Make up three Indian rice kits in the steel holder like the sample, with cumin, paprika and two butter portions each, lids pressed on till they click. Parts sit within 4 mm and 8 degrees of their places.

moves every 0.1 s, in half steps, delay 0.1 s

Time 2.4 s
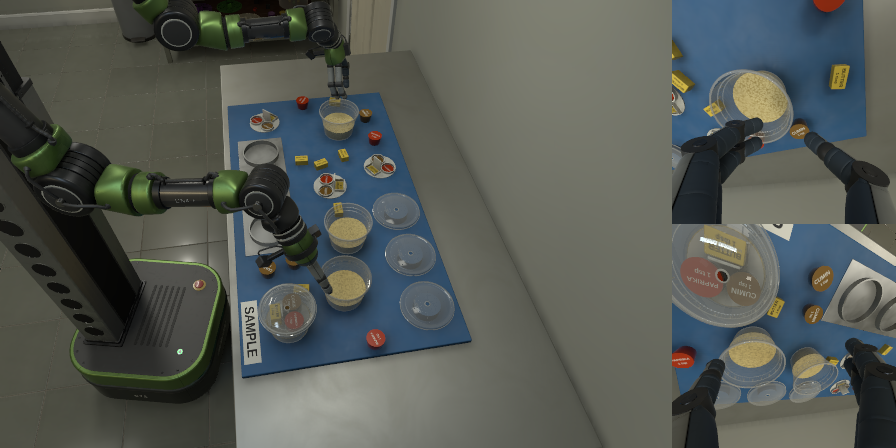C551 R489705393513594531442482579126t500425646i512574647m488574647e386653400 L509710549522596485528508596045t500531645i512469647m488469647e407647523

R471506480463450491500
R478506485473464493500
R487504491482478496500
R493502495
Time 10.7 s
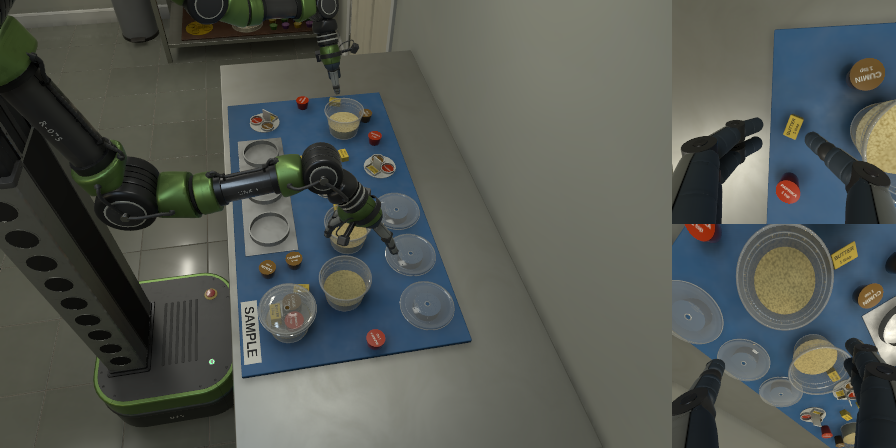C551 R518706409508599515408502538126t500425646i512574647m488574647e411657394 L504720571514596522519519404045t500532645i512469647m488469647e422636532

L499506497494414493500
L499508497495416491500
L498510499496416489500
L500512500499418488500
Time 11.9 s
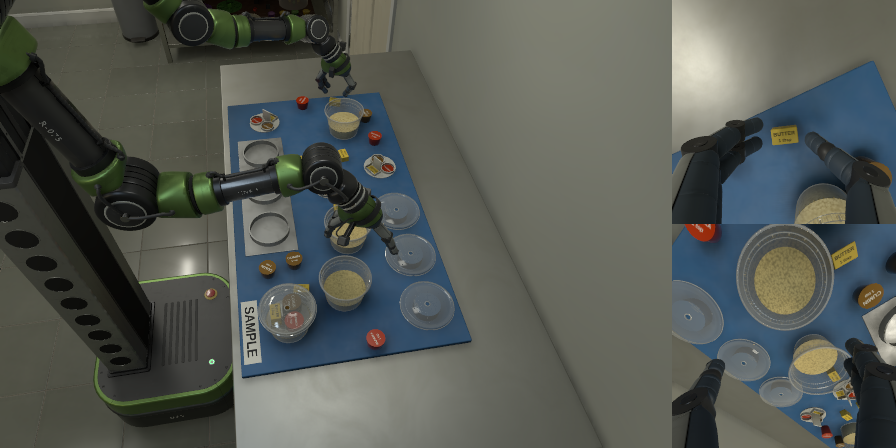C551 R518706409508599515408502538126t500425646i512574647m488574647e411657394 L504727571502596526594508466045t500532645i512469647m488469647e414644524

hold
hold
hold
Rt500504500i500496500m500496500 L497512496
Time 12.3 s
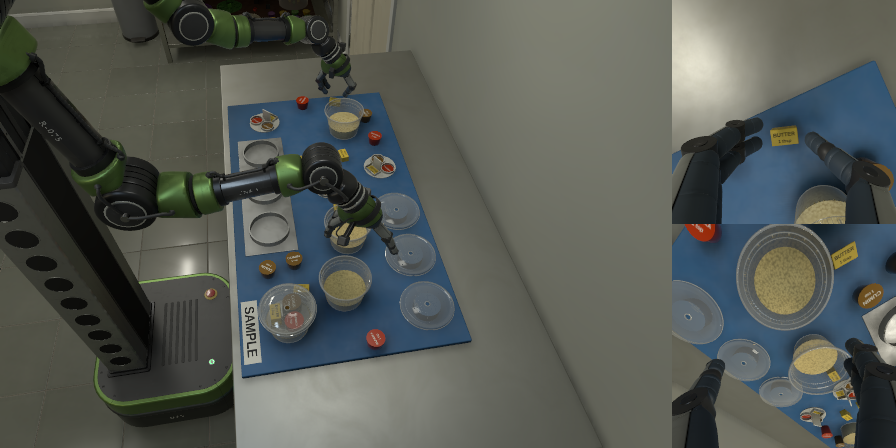C551 R518706409508599515408502538126t500425646i512574647m488574647e411657394 L504728571502596526594508466045t500532645i512469647m488469647e414644524

Rt500512500i500488500m500488500 L497526496
L497532496
Rt500511499i500489499m500489499 L498530499500500500500
Rt500511499i500489499m500489499 L498522499
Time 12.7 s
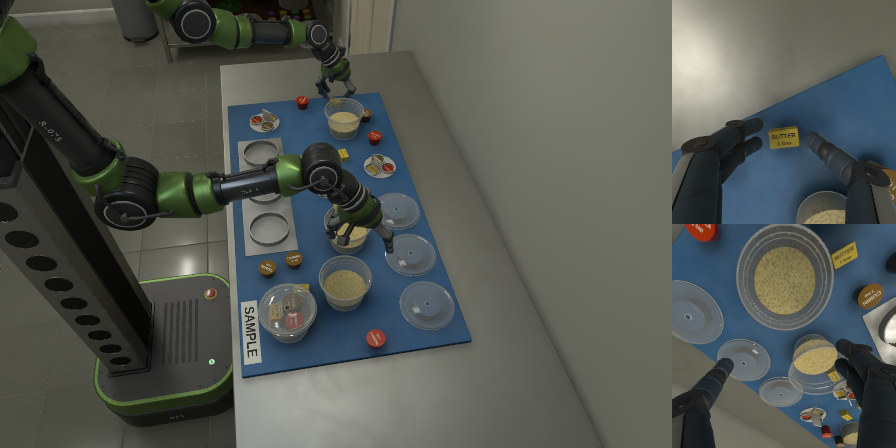C551 R518706409508599515408502538109t500436646i512562647m488562647e411657394 L504732571502597526594508466045t500532645i512469647m488469647e416643525

Rt500511500i500489500m500489500 L496516498
Rt500512500i500488500m500488500
Rt500513500i500487500m500487500
Rt500512500i500488500m500488500
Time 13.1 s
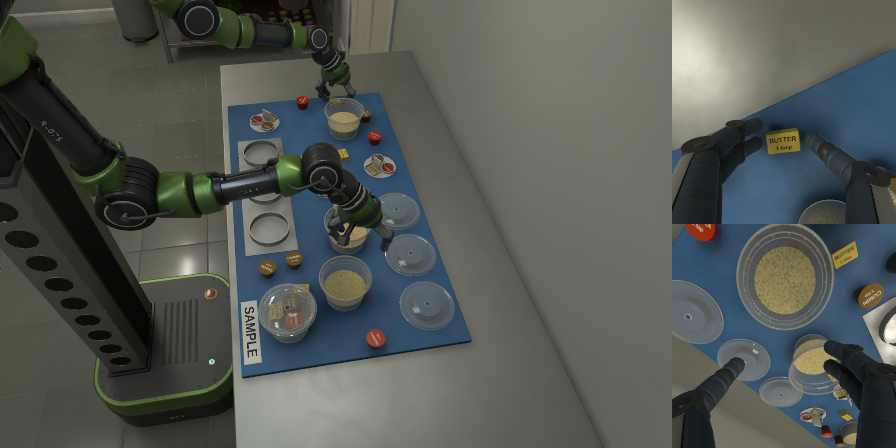C551 R518706409508599515408502538082t500449645i512549647m488549647e411657394 L504735571501597526594508466045t500532645i512469647m488469647e418642526

Rt500512500i500488500m500488500
Rt500512500i500488500m500488500
Rt500502500i500498500m500498500
Rt500506499i500495499m500495499
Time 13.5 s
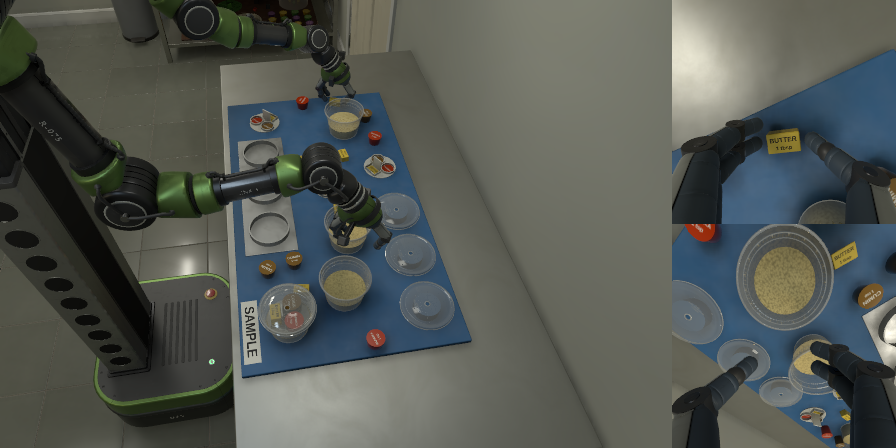C551 R518706409508599515408502538054t500464645i512535647m488535647e411657394 L504735571501597526594508466045t500532645i512469647m488469647e418642526

Rt500501500i500499500m500499500 Lt500495500i500506499m500506499
Rt500502500
Rt500506499i500496500m500496500 Li500506500m500506500
Rt500503500i500497500m500497500 Lt500495500i500505500m500505500
Rt500504500i500497500m500497500 Lt500499500i500501500m500501500
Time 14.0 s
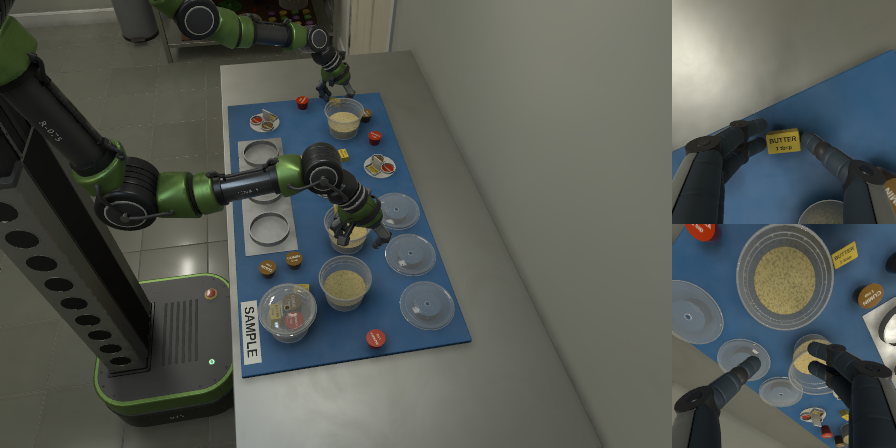C551 R518706409508599515408502538049t500467645i512533646m488533646e411657394 L504735571501597526594508466036t500527645i512474646m488474646e418642526

Rt500499500i500499500m500499500 Lt500496499i500503499m500503499
Rt500499500 Lt500495499i500503499m500504499
L498496499t500494499
L496490498i500503500m500505499
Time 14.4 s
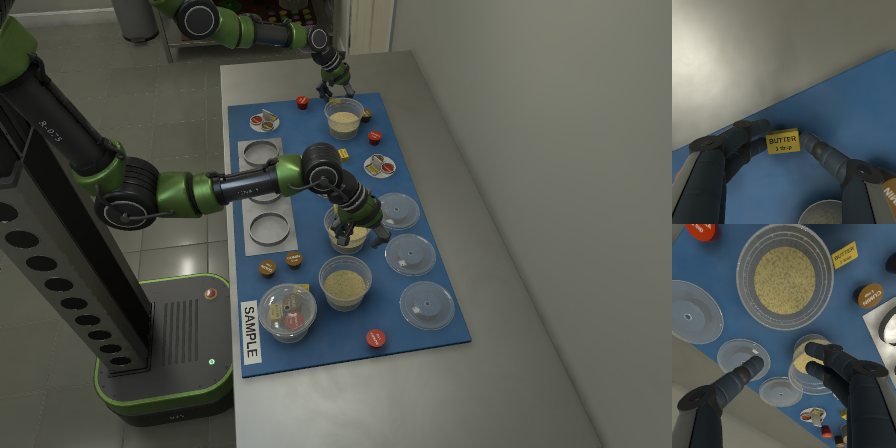C551 R518706409508599515408502538045t500469645i512531646m488531646e411657394 L504735571501597526594508466031t500525645i512478646m488476646e418642526

L491472496500502500500m500506499
L475456488501508503500i500502500
L439440475502518505500m500507499
L403434461503528508500t500496499
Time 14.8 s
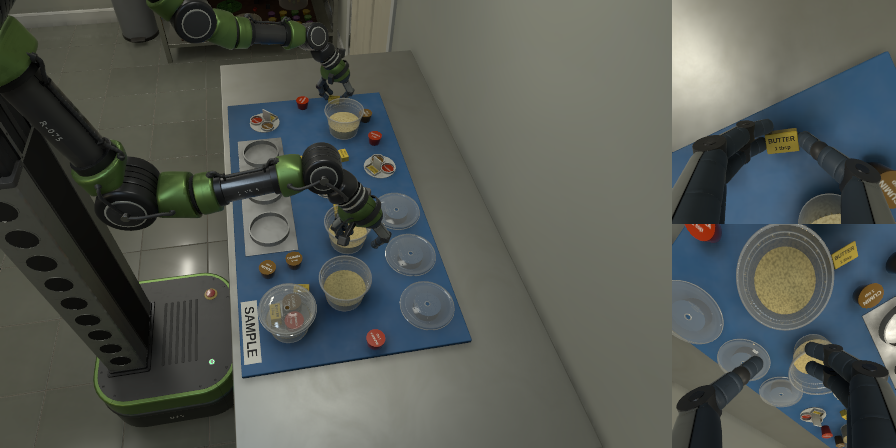C551 R518706409508599515408502538045t500469645i512531646m488531646e411657394 L503732571502597526593508465028t500523645i512480646m488475647e415644524

R496498498 L371436450504538511500
L351442441506544512500
L338454436507548514500
L334466435506550516500
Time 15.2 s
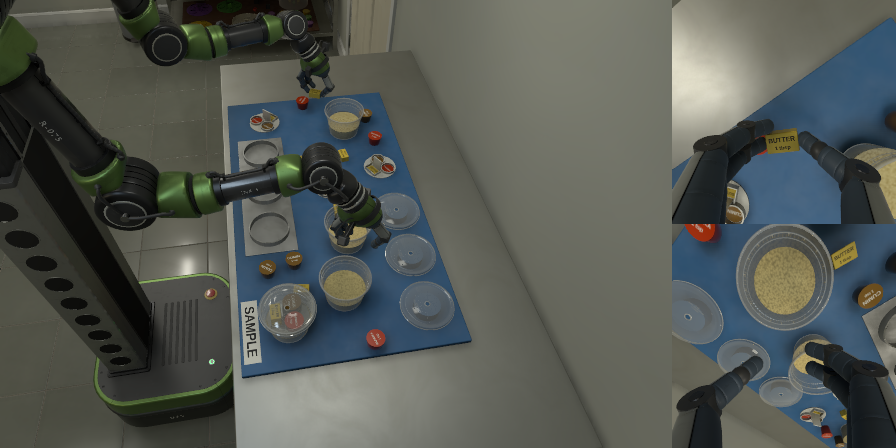C551 R517706409508598515408502538045t500469645i512531646m488531646e411657394 L486722564502596528585513449028t500523645i512481646m488476647e395654515

L346486438506548516500
L365506445505542513500
L403522461504530511500
L444528478
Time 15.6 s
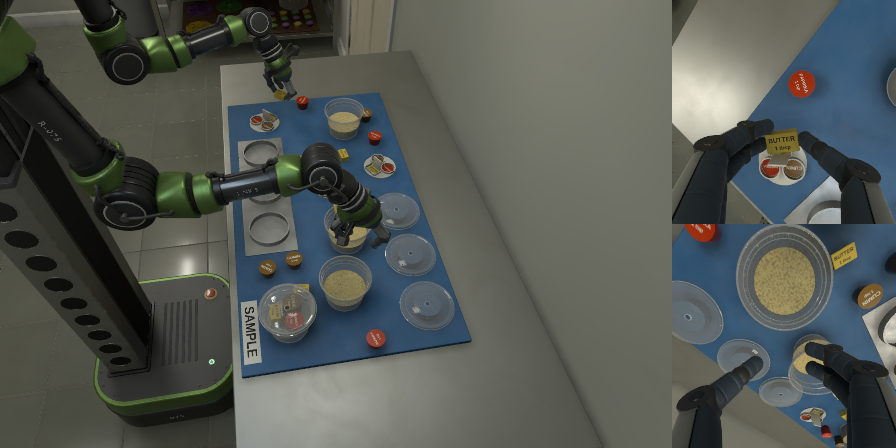C551 R517706409508598515408502538045t500469645i512531646m488531646e411657394 L461718554503595531567521429028t500523645i512481646m488476647e375659503

L476524491
L491518496499502502500
L496510498
hold
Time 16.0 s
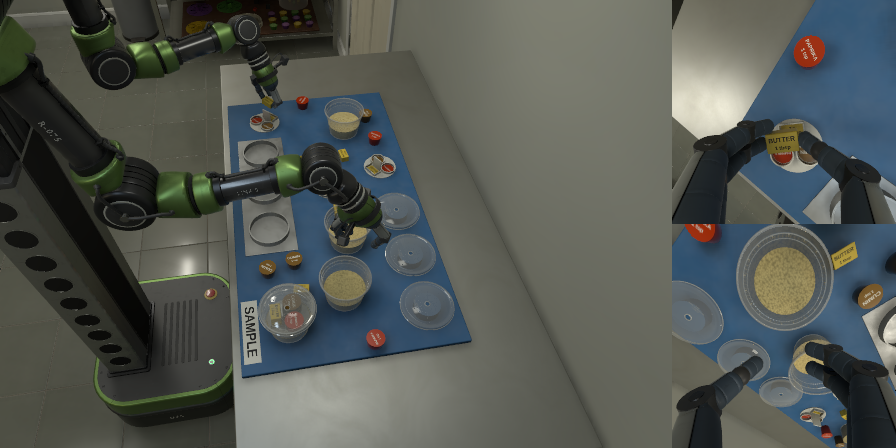C551 R518706409508598515408502538045t500469645i512531646m488531646e411656394 L454722551502595531561523425028t500523645i512481646m488476647e370659500

hold
hold
L496514498
L495532497
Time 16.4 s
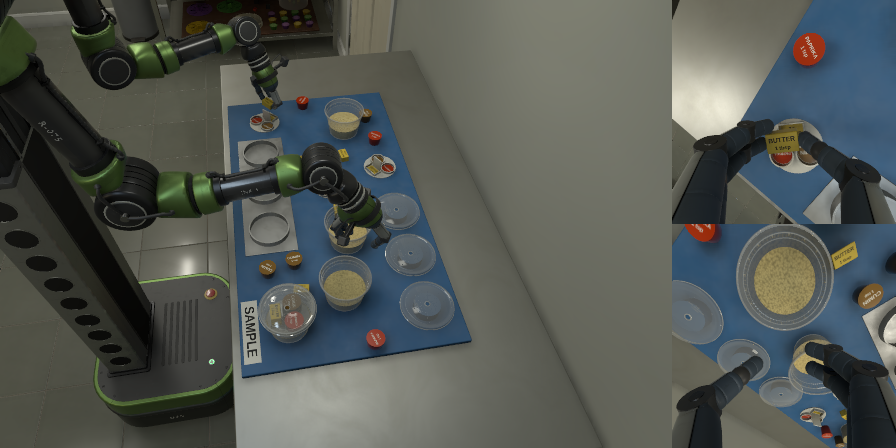C551 R518706409508598515408502538045t500469645i512531646m488531646e411657394 L454723551502595531561523424028t500523645i512481646m488476647e370659500

L494546495
L494548495
L496538494
L498526495
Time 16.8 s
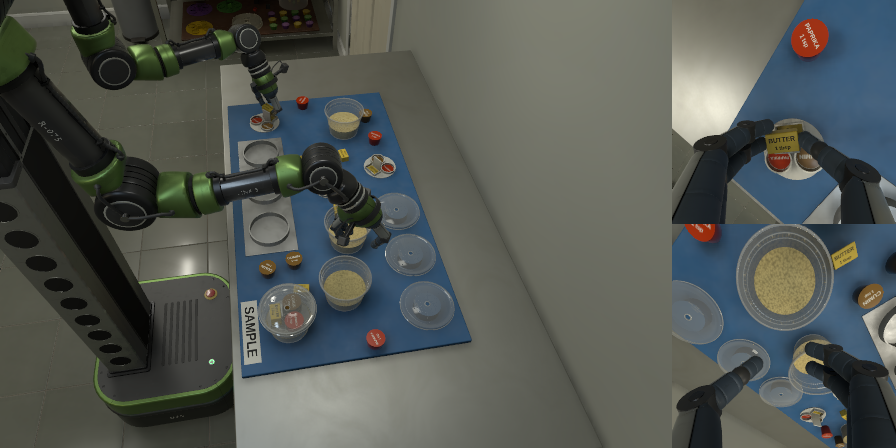C551 R518706409508599515408502538045t500469645i512531646m488531646e411657394 L454729551502595531561523424028t500523645i512481646m488476647e370659500

L503518495501500498500
L503516495499502497500
L498514499491502487500
L494510504483500479500i500501500m500508498
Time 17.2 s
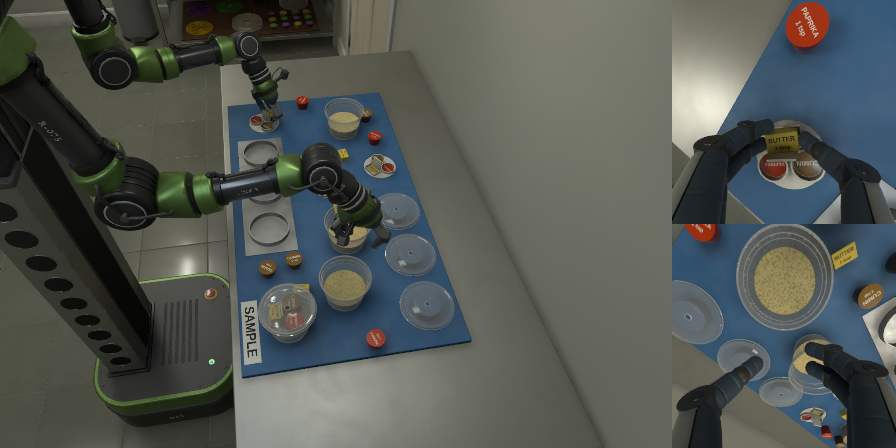C551 R518706409508598515408502538045t500469645i512531646m488531646e411657394 L454733550503595531561523424028t500523645i512481646m488476647e370659501

L491506505485500480500
L493504501491500487500
hold
hold
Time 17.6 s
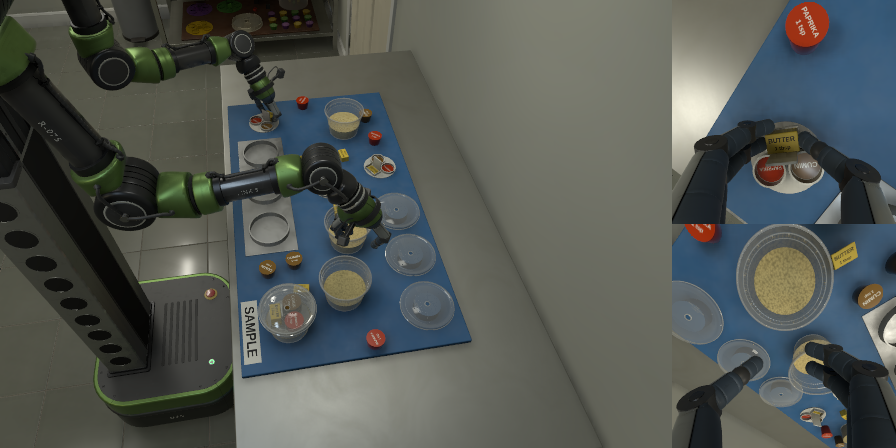C551 R517706409508598515408502538045t500469645i512531646m488531646e411656394 L454734550512596524563511423027t500523645i512482646m488476647e369659500

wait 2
Lt500498500m500503499
Lt500501500m500501500
Lt500502500i500498500m500499500
Lt500503500i500497500m500497500
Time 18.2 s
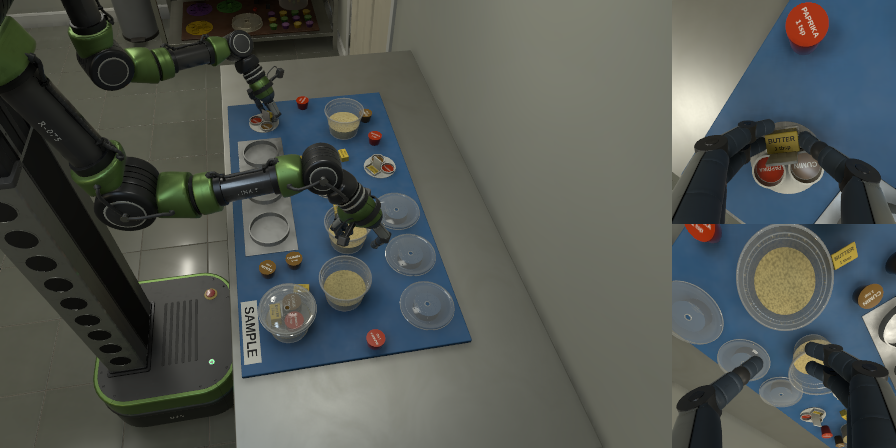C551 R518706409508598515408502538045t500469645i512531646m488531646e411656394 L454734550513596524563511423028t500523645i512482646m488475647e369659500

Lt500504500i500495500m500496500
Lt500505500i500493500m500495500
Lt500505500i500493501
Lm500499500
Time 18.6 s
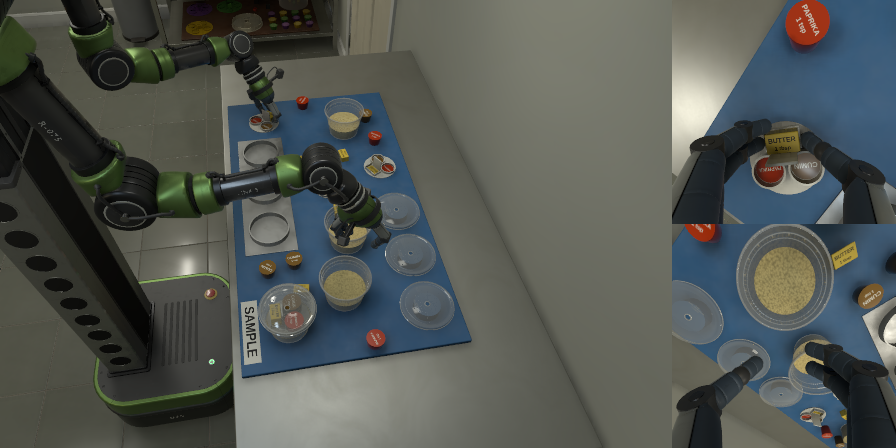C551 R518706409508598515408502538045t500469645i512531646m488531646e411657394 L454735550513596524563511423036t500527645i512477646m488472647e369659500

L498488499m500501500
L498472499t500502501i500498500
L499448502t500500501
L501422503t500499500
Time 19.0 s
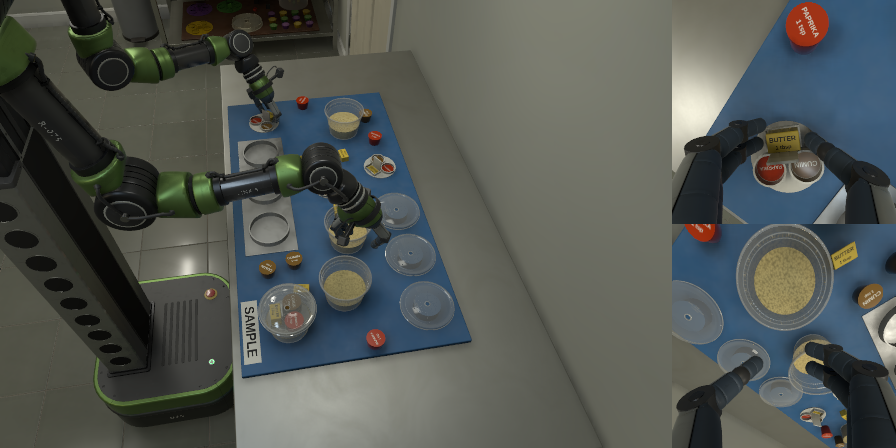C551 R518706409508599515408502538045t500469645i512531646m488531646e411657394 L454733550513596523562511423042t500531645i512472647m488471647e368659499

L520414514496506505500
L549422532488518512500
L583446555480530519500
L605476572474540523500
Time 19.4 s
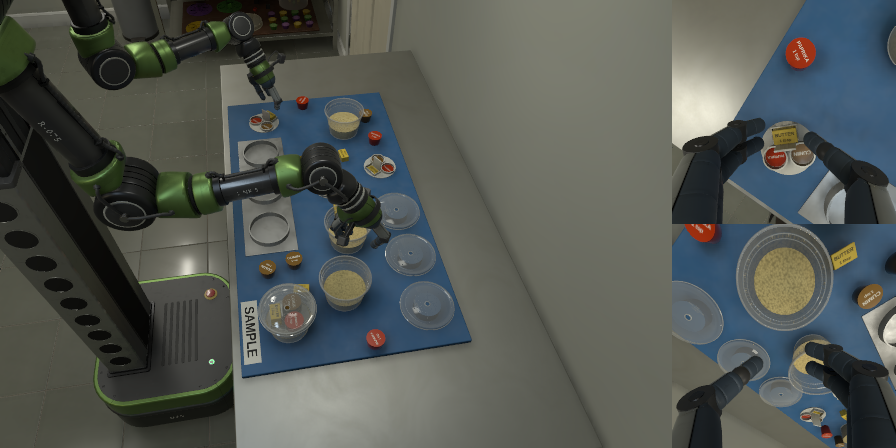C551 R517706409508598515408502538045t500469645i512531646m488531646e411657394 L456721552512597521560510420042t500530645i512471647m488471647e371659502

L610506576472540522500
L594530567474536518500
L566540547481526513500
L534538523488516506500
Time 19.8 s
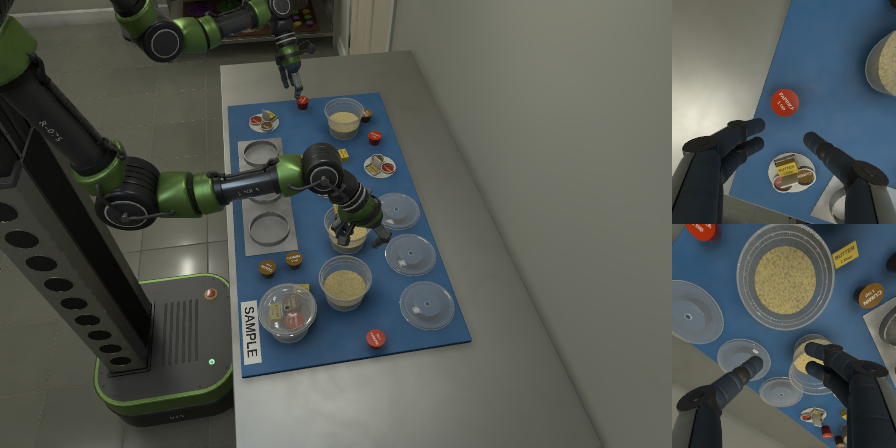C551 R518706409508599515408502538045t500469645i512531646m488531646e411657394 L473721563502600505541504409042t500530645i512471647m488471647e397652523

L513528506
L501518498
L499510497500500500500
hold
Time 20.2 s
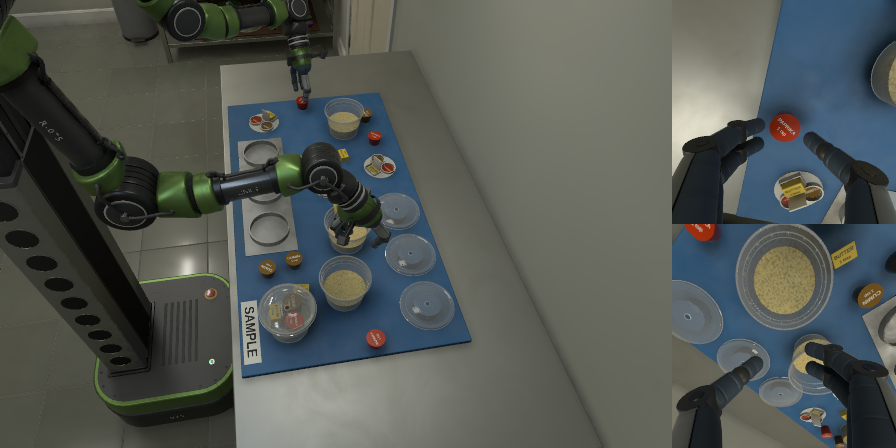C551 R517706409508599515408502538045t500469645i512531646m488531646e411657394 L478726566500600500534500406042t500530645i512471647m488471647e407646531

hold
hold
L498498499
hold
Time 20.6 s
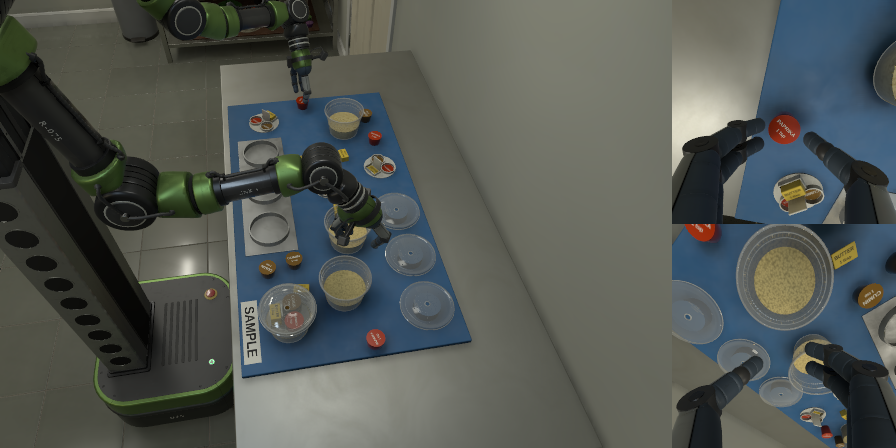C551 R518706409508599515408502538045t500469645i512531646m488531646e411657394 L478727566500600500534500406042t500530645i512471647m488471647e408645531

hold
L496510498t500502500i500498500m500498500
L497522496
L497530496
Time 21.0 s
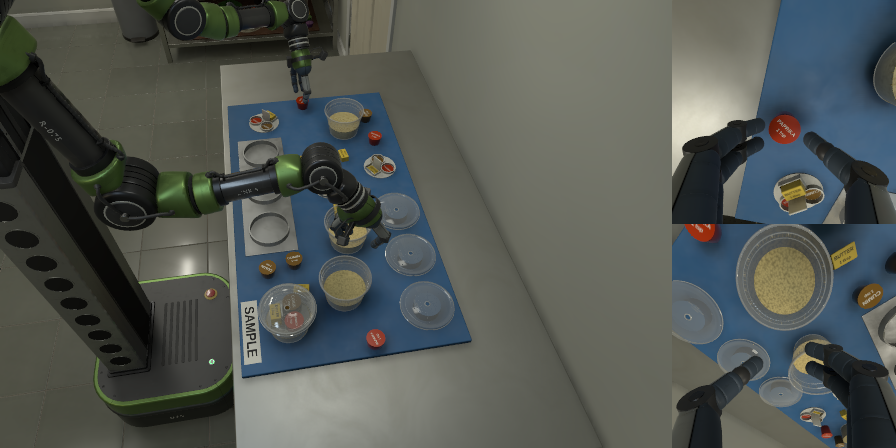C551 R517706409508599515408502538045t500469645i512531646m488531646e411657394 L478728566500600500534500406042t500530645i512471647m488471647e407645531

L497528496
L497522496501502498500
L496514498
hold
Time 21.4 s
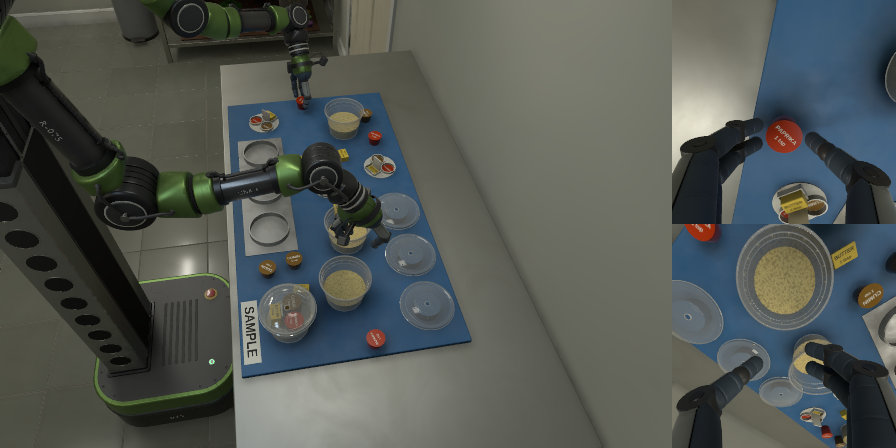C551 R518706409508599515408502538045t500469645i512531646m488531646e411657394 L478732566500600500534500406045t500532645i512470647m488469647e409644532

L498502499500500500500
hold
hold
hold
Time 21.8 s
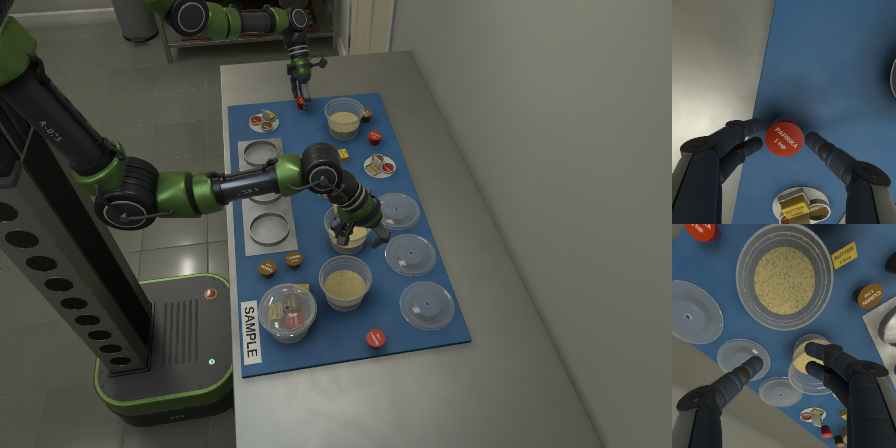C551 R517706409508599515408502538045t500469645i512531646m488531646e411657394 L478734566500600500534500406045t500532645i512470647m488469647e409644533

Lt500496500i500504500m500505500
Lt500495500i500505500
Li500505500m500506500
Lt500495500i500505500m500506500
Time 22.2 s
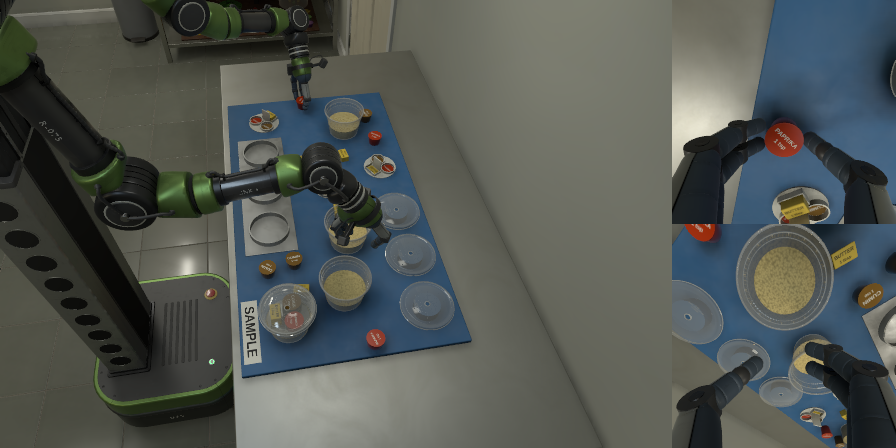C551 R518706409508599515408502538045t500469645i512531646m488531646e411657394 L478734566500600500534500406038t500528645i512473647m488473647e410644533

Lt500495500i500505500m500505500
Lt500499500i500501500m500501500
Lt500497499i500502499m500503499
Lt500493498i500504499m500506498
Lt500491497i500506498m500507497
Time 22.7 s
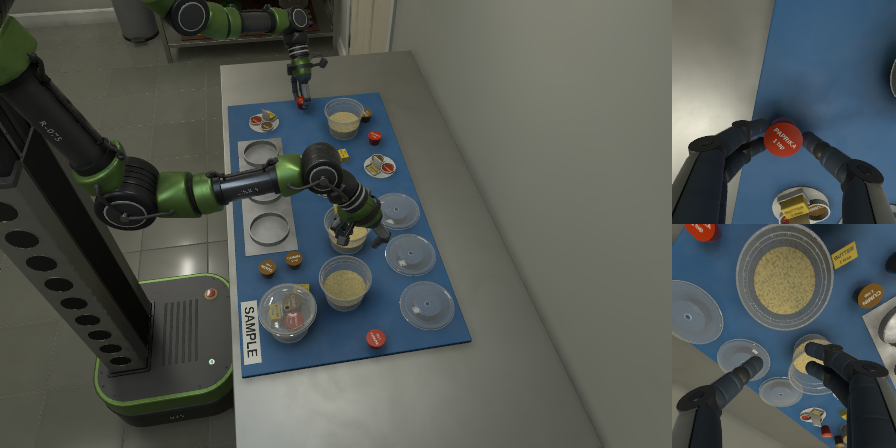C551 R518706409508599515408502538045t500469645i512531646m488531646e411657394 L478734566500600500534500406034t500526646i512475647m488476647e410644533

L496496498m500507498
L496492498i500507498m500508498
L492474494
L481456489
